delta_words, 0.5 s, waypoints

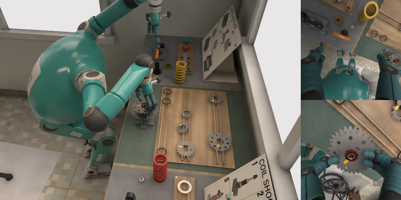R -28 869 861, -1 100 -1, 55 -1 -84, 50, tips 0 -34 131, 12 33 132, -12 33 132. L 19 708 1177, 0 100 0, 22 0 -98, 126, tips 0 75 145, 12 -74 147, -12 -74 147. Base. Camera 958, 0 70 72, 100 0 0

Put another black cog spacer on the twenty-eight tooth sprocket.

R up 8 tipaway 0 open 1t500500500i500501500m500500500
